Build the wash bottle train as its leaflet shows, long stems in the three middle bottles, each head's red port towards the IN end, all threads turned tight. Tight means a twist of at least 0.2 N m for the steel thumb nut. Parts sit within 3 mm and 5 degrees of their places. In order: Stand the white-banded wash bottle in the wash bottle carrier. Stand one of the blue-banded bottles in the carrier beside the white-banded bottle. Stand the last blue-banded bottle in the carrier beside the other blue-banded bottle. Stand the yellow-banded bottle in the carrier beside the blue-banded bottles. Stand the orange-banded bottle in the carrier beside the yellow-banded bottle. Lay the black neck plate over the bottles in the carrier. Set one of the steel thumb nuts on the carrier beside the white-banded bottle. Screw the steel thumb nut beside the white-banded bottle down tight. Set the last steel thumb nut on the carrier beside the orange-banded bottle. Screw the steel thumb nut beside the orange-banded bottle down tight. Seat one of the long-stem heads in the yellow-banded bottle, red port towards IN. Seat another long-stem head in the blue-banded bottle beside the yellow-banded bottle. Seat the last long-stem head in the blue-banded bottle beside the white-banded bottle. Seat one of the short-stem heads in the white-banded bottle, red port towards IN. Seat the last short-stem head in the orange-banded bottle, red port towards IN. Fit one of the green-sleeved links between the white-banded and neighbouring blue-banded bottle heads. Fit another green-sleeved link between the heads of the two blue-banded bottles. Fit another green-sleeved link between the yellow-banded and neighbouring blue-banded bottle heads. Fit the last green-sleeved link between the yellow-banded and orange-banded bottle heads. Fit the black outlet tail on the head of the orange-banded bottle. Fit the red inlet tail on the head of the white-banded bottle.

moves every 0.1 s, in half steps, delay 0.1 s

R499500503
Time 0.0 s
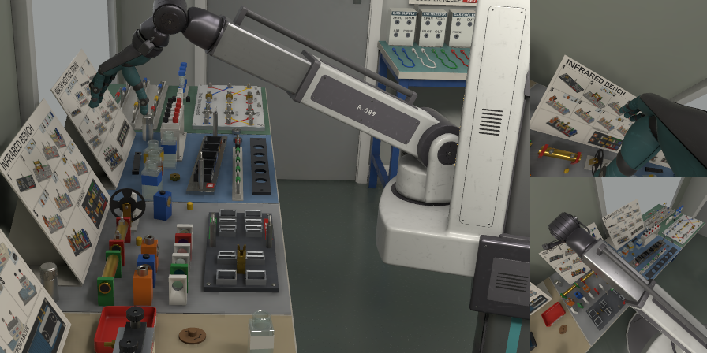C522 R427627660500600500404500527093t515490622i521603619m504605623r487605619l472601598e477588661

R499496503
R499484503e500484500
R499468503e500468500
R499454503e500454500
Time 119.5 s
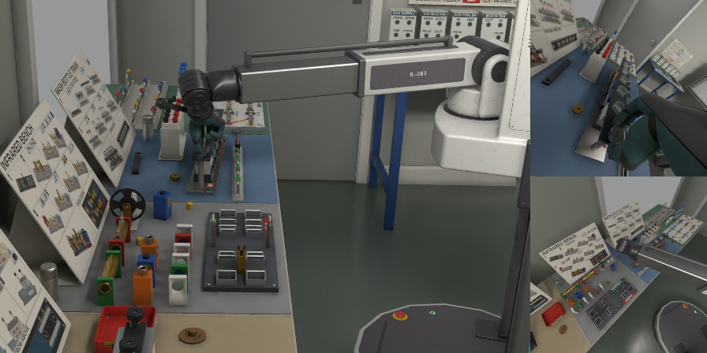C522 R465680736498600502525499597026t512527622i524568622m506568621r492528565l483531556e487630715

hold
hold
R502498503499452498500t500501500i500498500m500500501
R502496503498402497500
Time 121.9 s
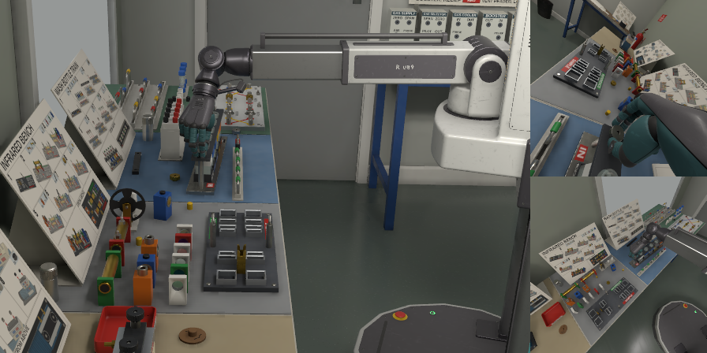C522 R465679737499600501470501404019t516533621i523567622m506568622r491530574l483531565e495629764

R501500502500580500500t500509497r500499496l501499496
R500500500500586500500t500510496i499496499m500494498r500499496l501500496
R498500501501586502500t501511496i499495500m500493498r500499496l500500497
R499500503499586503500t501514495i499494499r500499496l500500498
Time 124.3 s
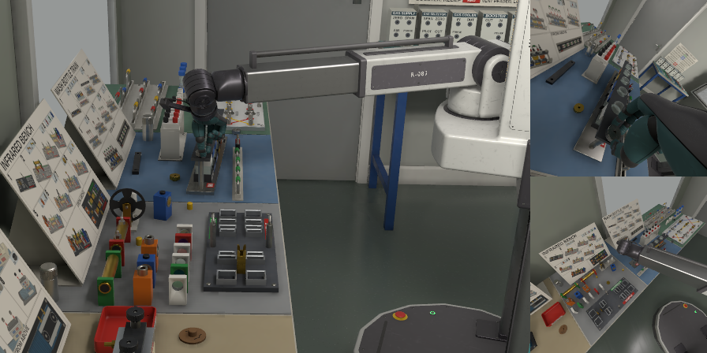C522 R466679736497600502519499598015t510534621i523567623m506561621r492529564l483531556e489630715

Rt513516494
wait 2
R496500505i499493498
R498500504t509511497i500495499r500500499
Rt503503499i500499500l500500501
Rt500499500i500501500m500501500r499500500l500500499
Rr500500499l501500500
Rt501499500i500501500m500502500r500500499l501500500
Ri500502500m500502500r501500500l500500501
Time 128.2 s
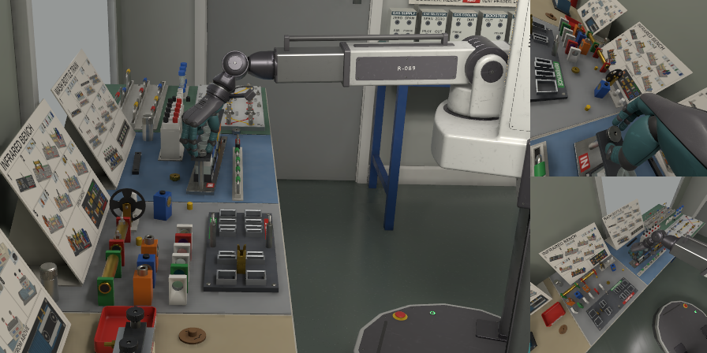C522 R465679737499600499421499439030t515525622i524570623m506571623r491532578l481532570e510629758

Rt500506500i500498500m500495500
hold
Rt500505500i500498500m500495500
Rt500505500i500497501m500499500
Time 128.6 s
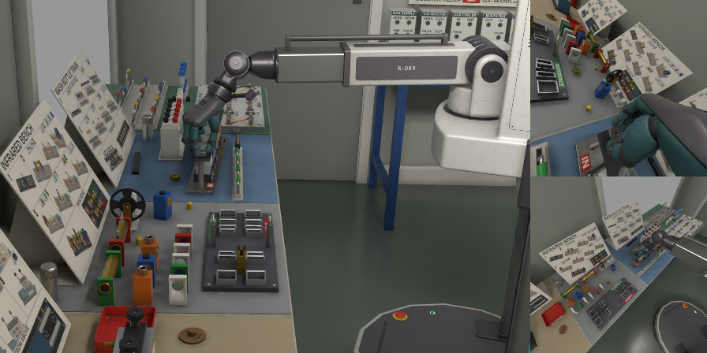C522 R465679737499600499421499439023t515530622i524568623m507567623r491532578l481532570e511629758

Rt500500499
Ri500496500m500500499
Ri500493499
Rt500501500i500497500m500499500
Rt501512497i499494499m499494499r500499498l501500499
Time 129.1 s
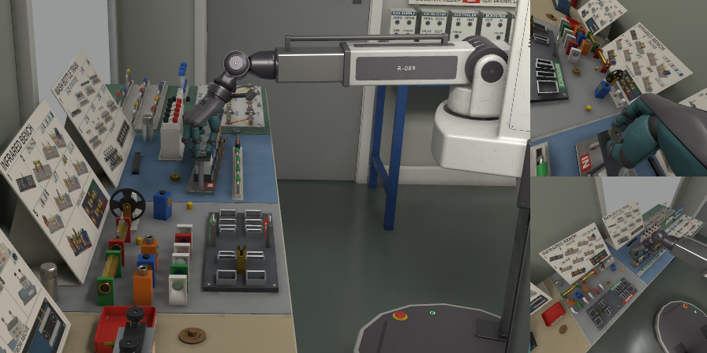C522 R465679736499600499421499439022t515529622i524565623m507567623r491532578l481532570e510629758

Rt502519494i498491498m499490497r501499496l502499496
Rt502520492i498489497m499490496
R499498503502506499500t502519493m500490496r500499496l502500496
R499498503502524499500i499489497r500499496l502500496
R499498503502542499500r500499496
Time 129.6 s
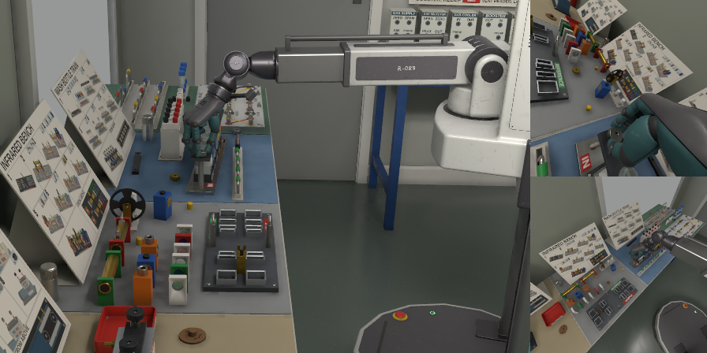C522 R465679736499600500420499440018t515532622i524564623m506566623r492531574l483531566e511629758

R499498503500550500500r500499496l501499496
R499498503500552500500t504520493m500489496r500499496l500499496
R499498503500550500500t506520492r500499496
R499498503500550500500t507522491i497488497m499488495r500499496l500500497
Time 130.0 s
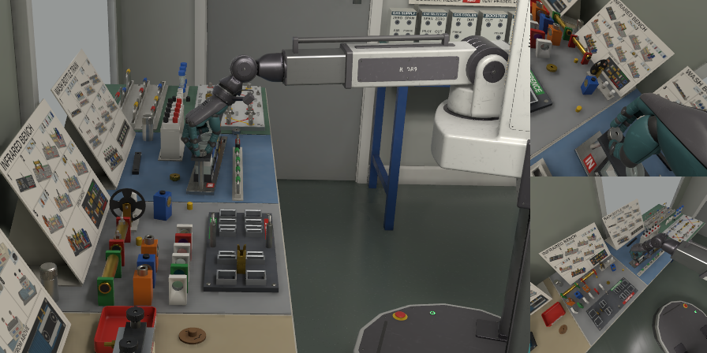C522 R465679736500600500405500469017t512532621i525563623m506566623r492529570l484531561e516628751

R499498503500552500500t508524489i496486496m499486494r500499496
R498498504500552500500t509526489i496485496m499485494r500500496l500501498
R498498504500552500500
R498498504502552499500r500500497
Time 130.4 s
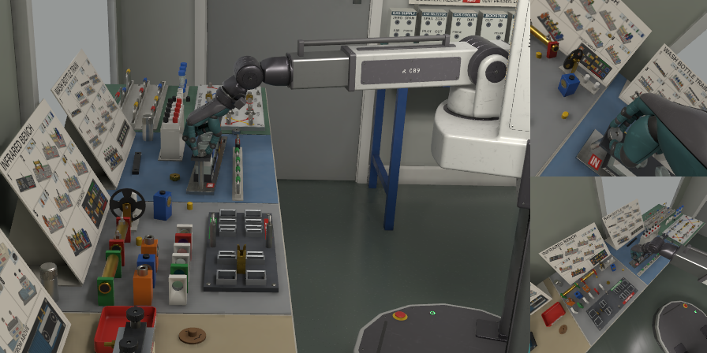C522 R465679736500600500400500505016t511533621i525563623m506565623r492528566l483531557e518628743

R498500504502552499500t511526488m499486494r500500497
R499498506500550500500
R500498507500538500500t514526488
R500500504502526499500
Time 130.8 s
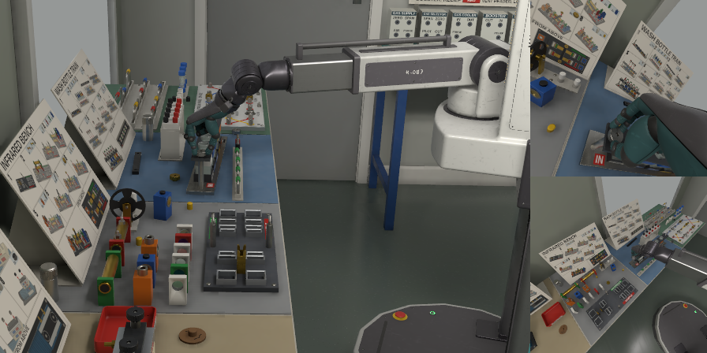C522 R465679736499600500408499540016t509532621i526562623m506565623r492528564l483531556e517628734

R500500500502520499500
R498500501500518500500t515527487i496484495m499489495
R498500501499518498500
R498500501499522498500
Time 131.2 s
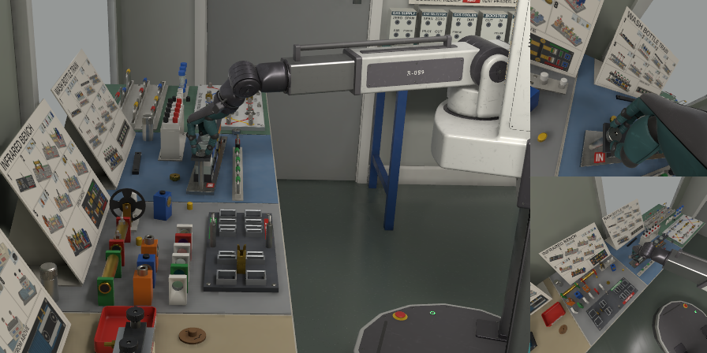C522 R465679737499600500416499554016t510532621i525562623m506563622r492528564l483531556e515629731

R497500499500534500500
R497498499500540500500t517527487i496483495m501492497
R497498499500528500500
hold
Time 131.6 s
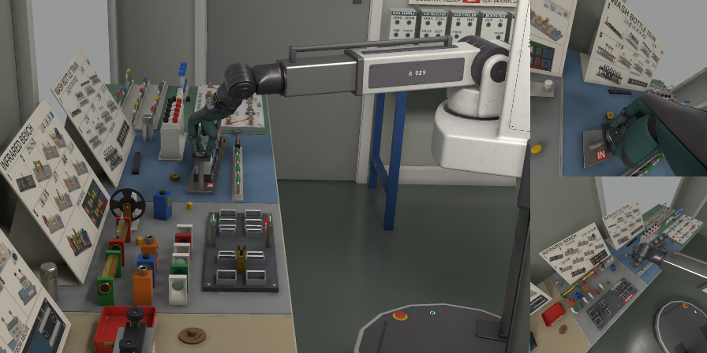C522 R465679737499600500429499570014t508533621i525563623m505561621r492528564l483531556e512629726

R499500503500496500500
Rt519527487i495482494
hold
hold
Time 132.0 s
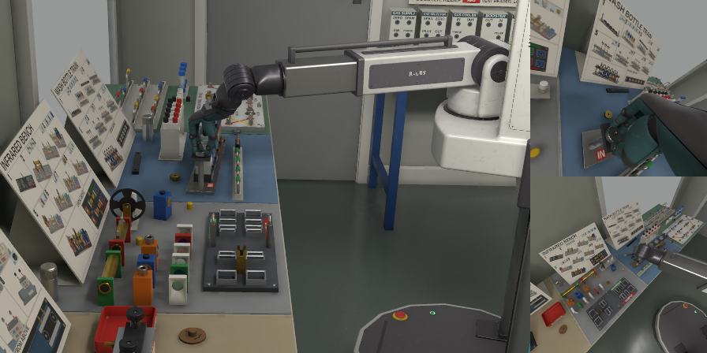C522 R465679737499600501430499571014t509533621i525563623m506562621r492528564l483531556e512629726

hold
R498498501t513517494i497489497m500495498r500500499
Rt502503500i500498500m500499500r500500499
Rt500499500i501500500m500501500r499500500
R498498501i500501500r499500500
Rt501500500m500501500r500500499
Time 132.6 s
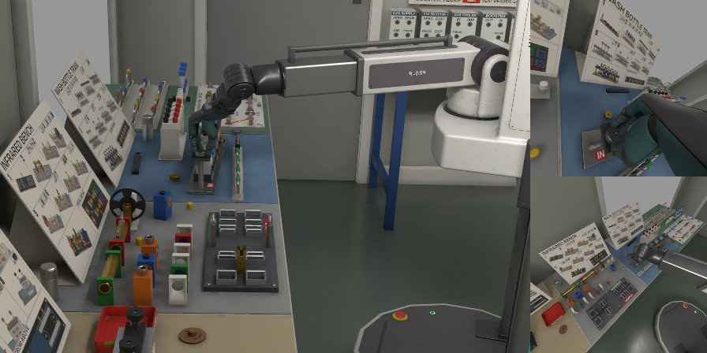C522 R465678737499600500430499572017t507531621i525565623m506563622r492528564l483531556e512629726

Rt502500500i499501500m500501500r500500499
Rt502497500i500506500m500505500
Rt502495500i500508500m500506500r500500502l500500502
Rt503491501i500512500m500501498
Rt503482502i497519499m499487491r500500503l500500502
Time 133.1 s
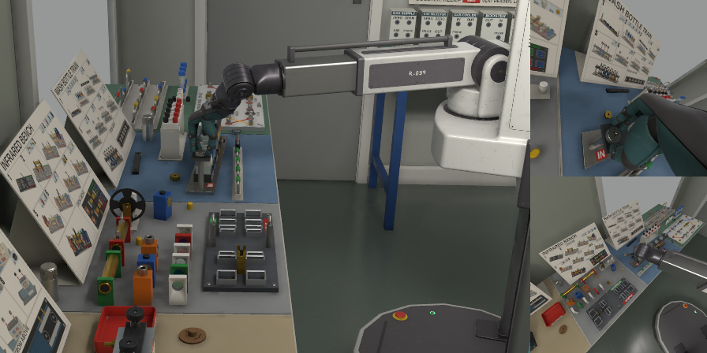C522 R465678737499600500430499572028t509527621i525572624m506568622r492528565l483531557e512628726

Rt504472502i493525497m499476480r500500505l500500505
Rt505470500i494524495m500474472r499502509l500500508
Rt504478498i494516495m501480477r499502507l500500508
Ri496507497r500501505l500501508
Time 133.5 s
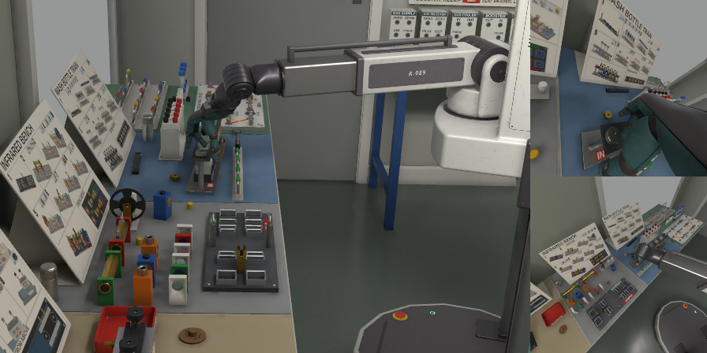C522 R465678737499600500430499572059t514498624i519599620m505543600r492529573l482531564e512628726

Rm501496492r500501503l500501506
Rm500497494r500501503l500501502
Rt500499500l500501502
hold
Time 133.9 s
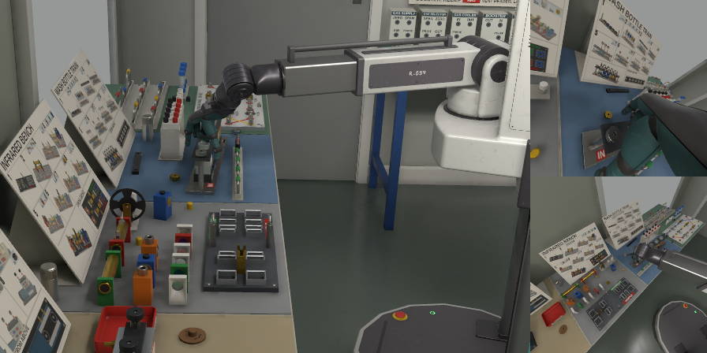C522 R465678737499600500430499572064t515491622i515603618m506537588r492531578l482532569e512628726

R499496503
R499480503
R500460507t500503500i500499501
R501436521t500506500i500496502
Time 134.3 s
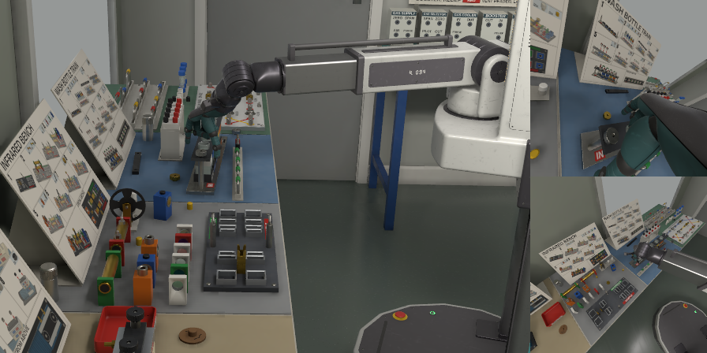C522 R465676737499600500430499572064t515490622i515603618m506536587r491531578l482532570e512627726

R506424542500496500500t500509500i500492503
R511438569503488498500t500511500i500491503
R515464590509480496500t500511500i500490502
R517492603512476497500t500511500i500490502
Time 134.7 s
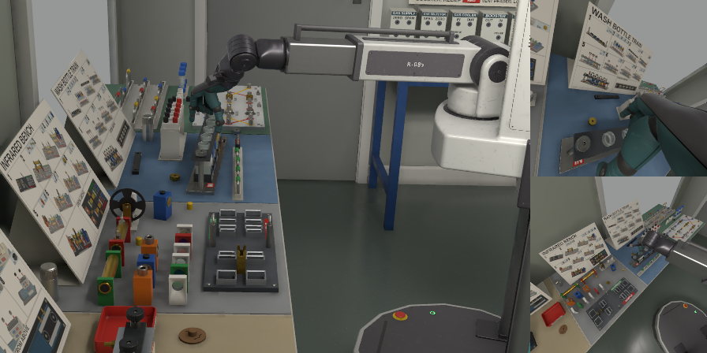C522 R467662747500600502426499568050t515501622i515595621m506536587r491531578l482532570e514616733

R516508606512474497500t500511500i500490501
R517514608512474497500t500509500i500492501
R517514608512474497500t500507500i500492500
R518514605513476499500i500492500
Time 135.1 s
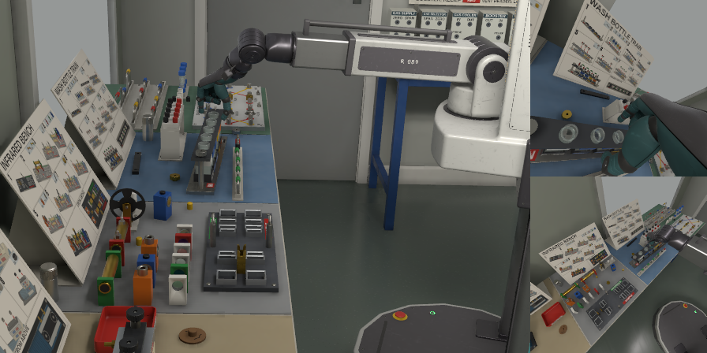C522 R471664770501599511415495552032t515513622i516583623m506536587r491531578l482532570e520617752

R518516605512476500500t500504500i500493500
R519516607511474498500t500505500i500494500
R517514608512474497500t500499500i500498500
R517514608512476497500t500503499i500491499m500500498r500500498l500500499
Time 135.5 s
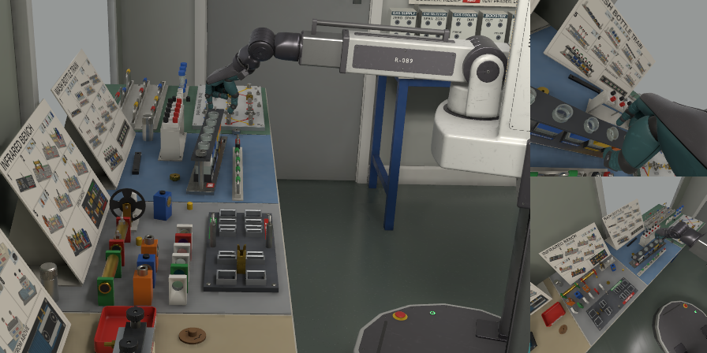C522 R475667792500598519407493535022t515518622i516575623m506536587r491531578l482532570e526620771

R518516605512476497500t500497500i499500500m500501500r500500499l500500501
R518516605512474497500t500501500i499500500
R518514605512474497500m500500501
R519514607512476497500t501511498i501490499m500499498r500499498l501500499
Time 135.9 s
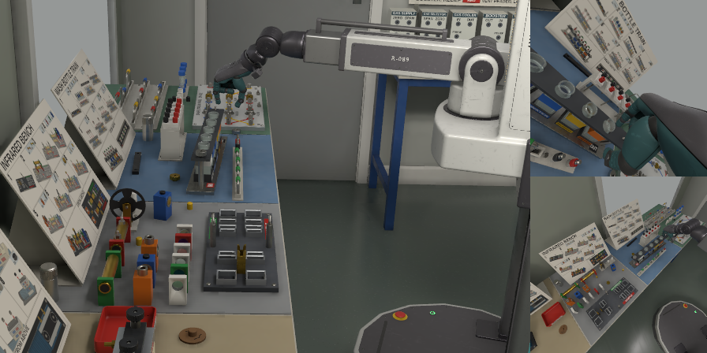C522 R479670814498596528402493516023t515517622i515573623m506537587r492531578l482532570e531623790

R519516607512476497500t500502500i500500501m500499500r499500500l500500501
R518516605512474497500t500503500i500499500r499500500l500500501
R519520602512474497500t499498501i499505500
R517538592512474497500
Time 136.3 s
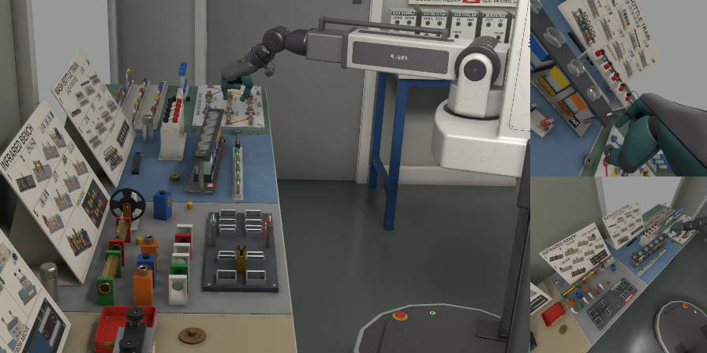C522 R483673837494593535400495497016t516522622i515571623m506536587r491531578l481532570e536626810

R514560577512476497500r501500500
R508582545512476497500
R504590517511478498500
R501576502509482499500
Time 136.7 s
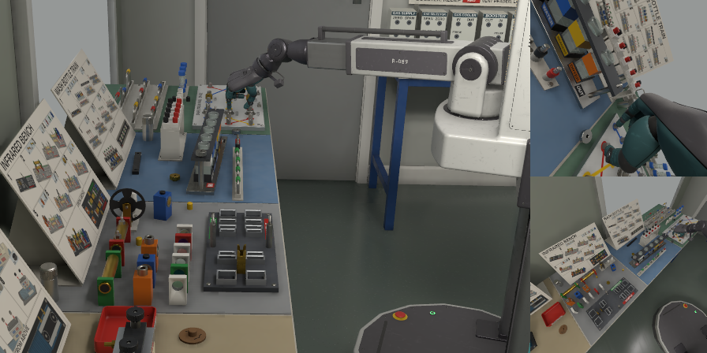C522 R485687850489590541402498479018t515521622i515573623m506536587r492531579l481532571e538636825

R502550499504490500500
R500524500502496499500
hold
hold
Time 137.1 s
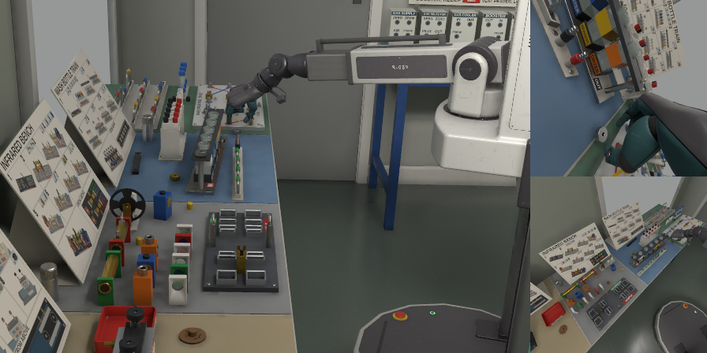C522 R485696850487589543404499473018t515521622i515573623m506536587r492531579l482532571e539646826

R500500500
hold
hold
R500500500
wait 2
R497502499
R496510500500498500500
R495520503502498499500
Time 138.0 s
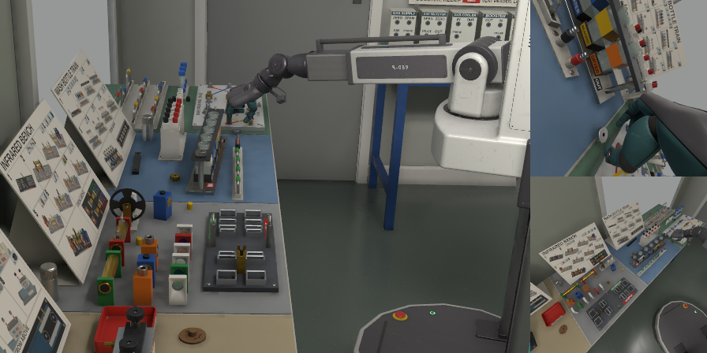C522 R485696850487589543404499473018t515521622i515573623m506536587r492531579l482532571e539646826

R497530502
R498534501
R498528501
R498520501
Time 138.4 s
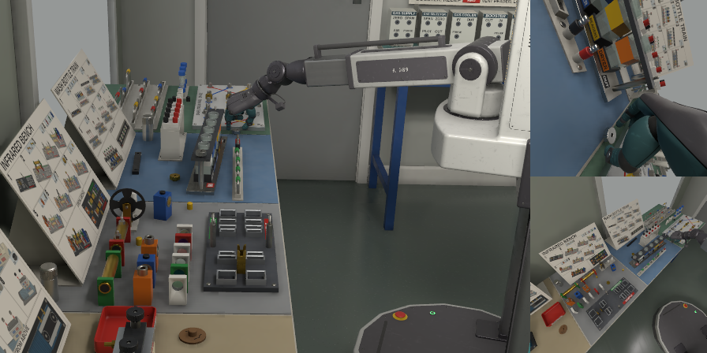C522 R485702850487589544404500472018t515521622i515573623m506536587r492531579l482532571e538651826

hold
hold
Rt500503500
Rt500506500i500497500
Rt500509500i500494500
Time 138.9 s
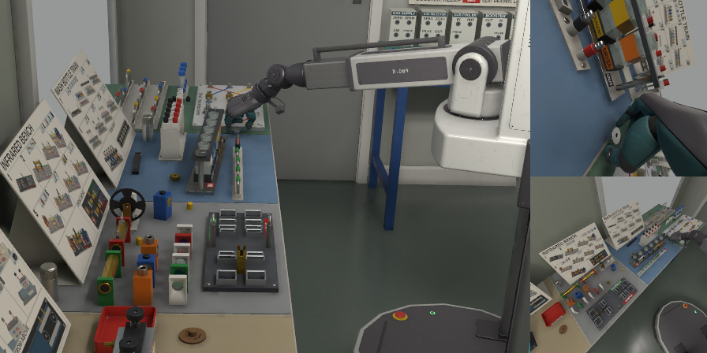C522 R485704850487589544404500472017t515522622i515573623m506536587r492531579l482532571e538653826

Rt500510500i501491500
Rt500504500i501491500m500501500
Rt500502499i500501500r500500499l501500500
Rt501506497i501497499m500499497r500499496l501500498
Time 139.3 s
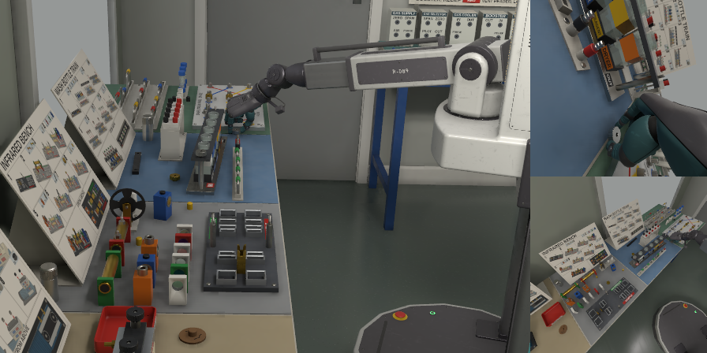C522 R485704850487589544404500472007t515529623i515567623m506536587r492531579l482532571e538653826

Rt501512495i501493498m500498496l502499496
Rt501510497i501491498m500498496r500499496
Rt500509498i501488498m500498496r500499496l502499496
Rm501498496r500499496l502499496
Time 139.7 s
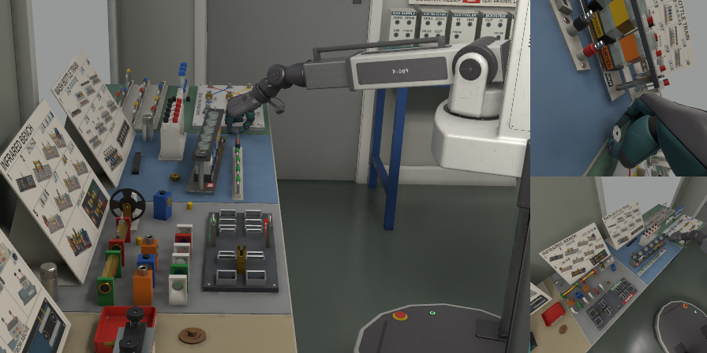C522 R485704850487589544404500472004t516532621i515568622m506535583r492531575l483531567e538653826

Rm501499496r500499496l501499496
Rt501510497m500499496r500499496l501499496
Rt501511497m500499496r500499496l501500497
R498486501500498500500m500499496r500499496l501500497
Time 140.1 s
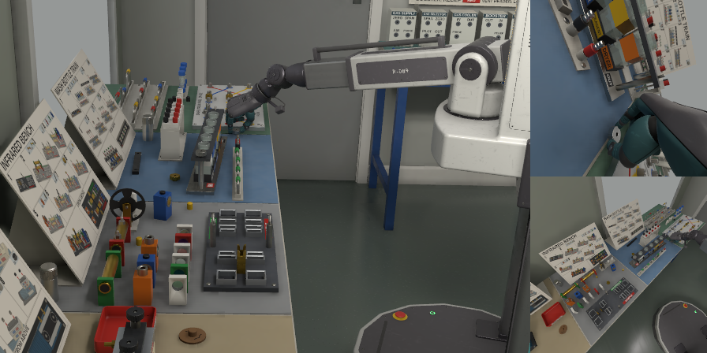C522 R485704850487589544404500472004t515531622i515567623m507533578r492529571l484530562e538653826

R498468501500494500500m500499496r500499496
R501442502500490500500m500499496r500499496
R500420500500486500500m500500496r500500496l500501499
R493408493500482500500
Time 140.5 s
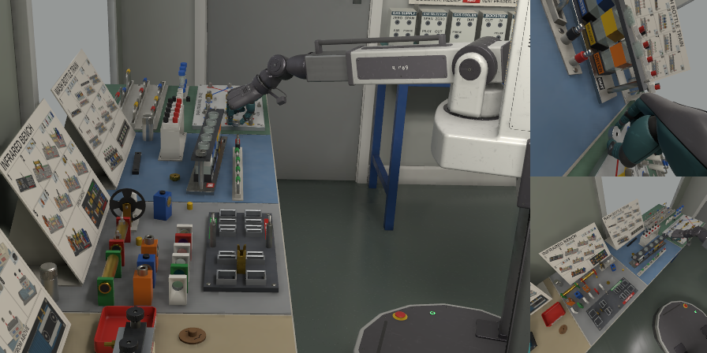C522 R485695850485589543406500467003t515531622i515567623m507532573r492528567l484529559e538647827

R484408482500482500500
R468426461500482500500m500500498r499500497l500501499
R452446445500482500500
R444466436500482500500
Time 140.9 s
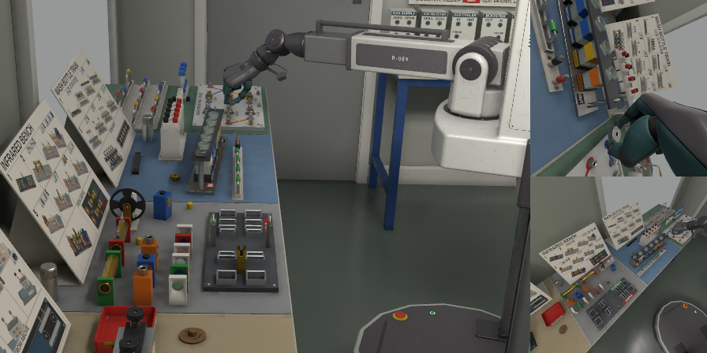C522 R480678844479589541411500455003t515531622i515567623m507532571r492528565l483531557e536632827

R445480438500482500500
R461492454498488501500
R475500473498494501500
R490502488
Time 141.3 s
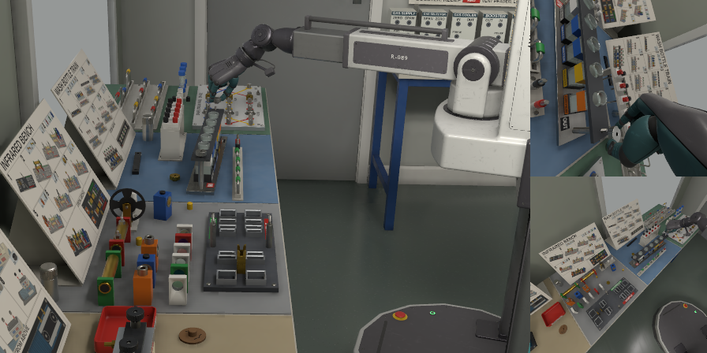C522 R470674833475589539416500446003t515531622i515567623m507532570r492528564l483531556e527628820

hold
hold
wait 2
R501500502497498499500
R502502503496498500500
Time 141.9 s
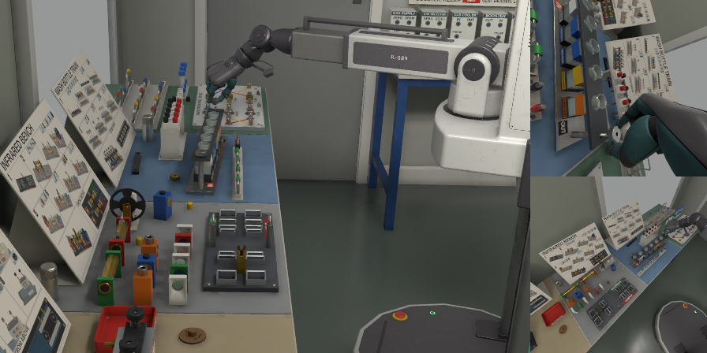C522 R469674832475589539416500446003t515531622i515567623m507532570r492528564l483531556e526628819

R503504505496500500500
R502506503496500500500
R501510502
R501512502
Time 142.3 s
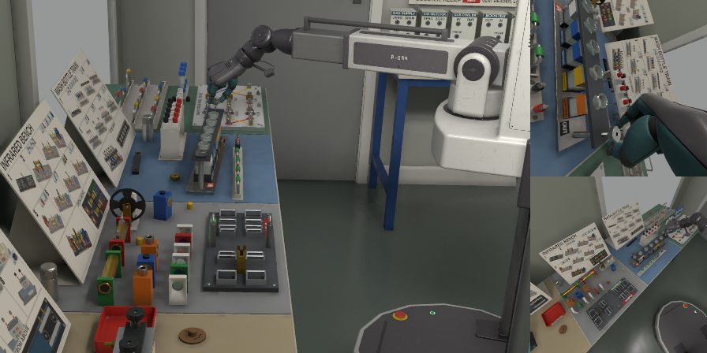C522 R470675832474590536417498445003t515531622i515567623m507532570r492528564l483531556e527629821

R500514500
R498512501
R498508501t500510497
hold
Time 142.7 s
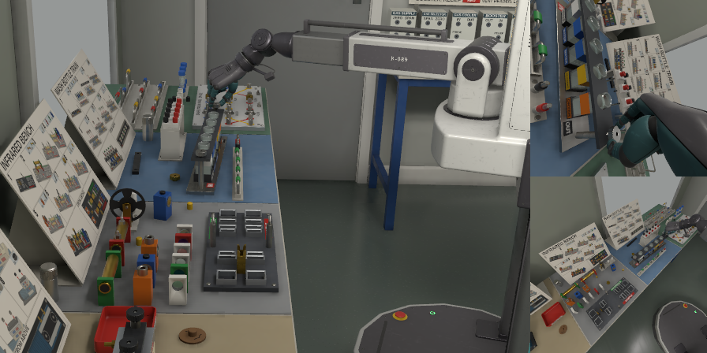C522 R470678832474590535417497445003t515531622i515567623m507532570r492528564l483531556e527631821

hold
Rt500507498i502491499
Rt500502499i500497499r500500499
Rt500499500i499500500r500500499
Ri500501500r499500500
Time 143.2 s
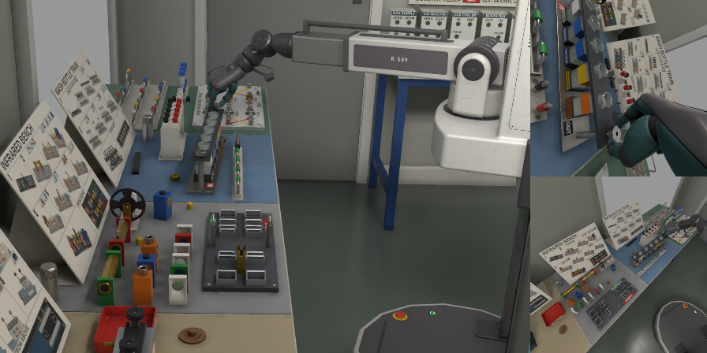C522 R470678832474590535417497445005t515530622i515568623m507532570r492528564l483531556e527631821

Rt500499500i500501500r499500500
Rt500499500i500501500r500500499
Rt500497500i500503500r500500499
Ri500504500
Ri500503500
Rt500496500i500501500m500501507r500500504l500500506
Rr500502510l500500505
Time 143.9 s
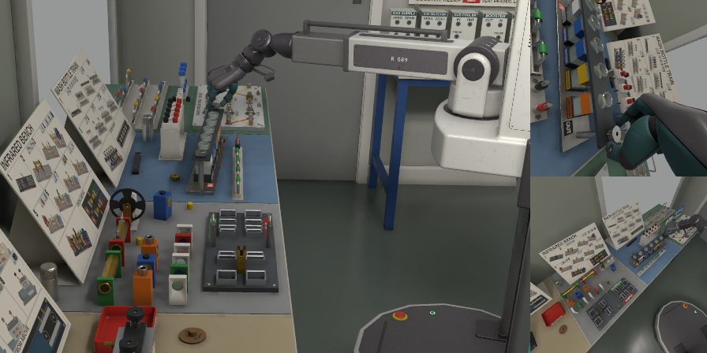C522 R470678832474590535417497445010t515527622i515572623m507532570r492528564l483531556e527631821

Ri500499500m499503512l500501509
R500500500499500498500m499502507r500501505l500500504
R498500501494498494500m500502506r500501505l500501507
R498500504489494490500m500501503l500501506
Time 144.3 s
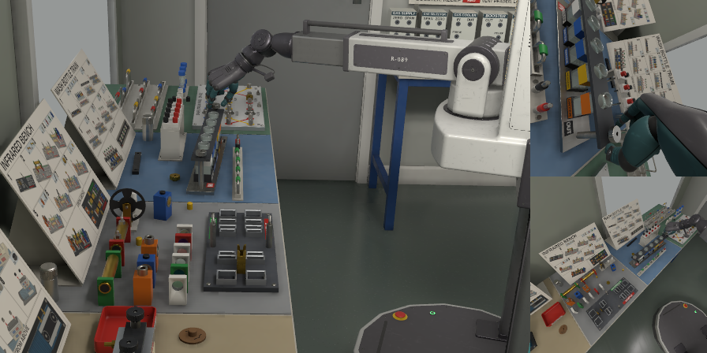C522 R470678832475590535417498445014t515524622i515572623m506535582r492530574l482531565e526631821

R494500506479488483500m500501503
R493498507471484474500m500501503
R494498509467482471500
R493500507467482471500m500501502
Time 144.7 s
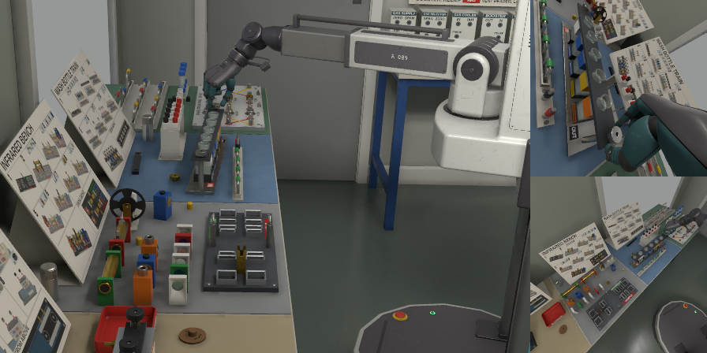C522 R469678832486597518422500438015t515524622i515571623m506536585r492531578l482532570e519629830

R494500506473486477500
R496500505483490485500t500501500i500496500
R499500503490496492500t500505500i500493499
Rt500508500
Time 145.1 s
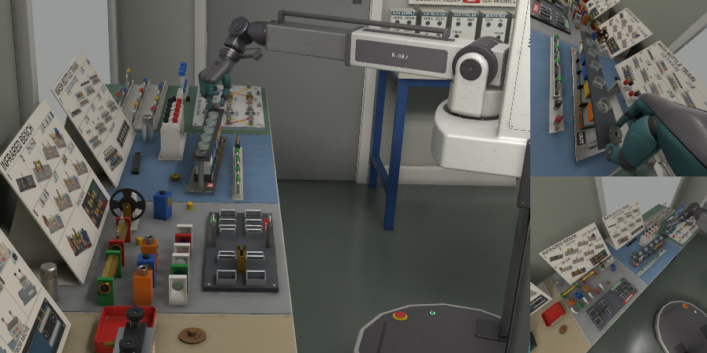C522 R469678833499600501428500431014t515524622i515570623m506537586r492531578l482532570e509628841

Rt500504500i501495499
Rt500504500i500503500
Rt500502499i501500500
Rt501506498i501495499m500499498r500500497l500500499
Rt501510496i501489498m500498496r500499496l501499496
Rt501510496m500498496r500499496
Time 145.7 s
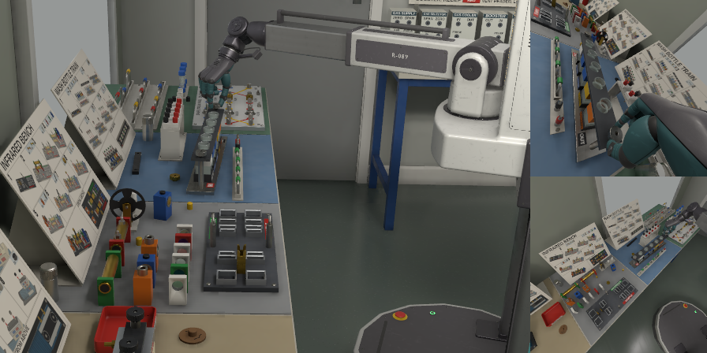C522 R469678833500600500428499431006t515530621i516567622m506536585r492531576l482532568e508628842

Rt501510497m500498496r500499496l502499496
Rm500498496r500499496l501500496
Rm500498496r500499496l501500496
Rm500499496r500499496l501499496
R498500501500508500500m500499496r500499496l501500496
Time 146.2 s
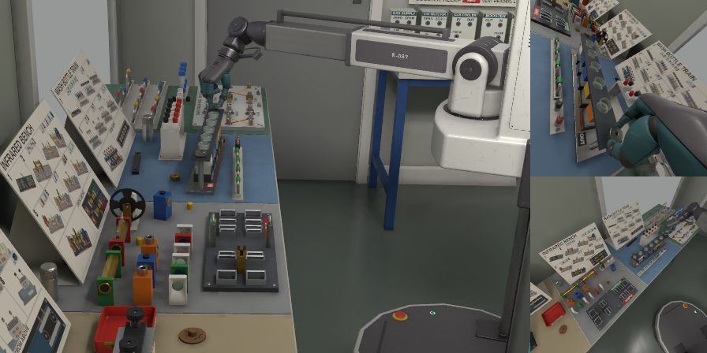C522 R469678833500600500428499431004t515531621i515566622m507533580r492529571l483531562e508628842

R498500501502548499500m500499496r500499496
R500500500502594499500m500499496r500499496l500500498
R502500499500618500500t500510497m500499496r500500496l500500498
R501502502500622500500
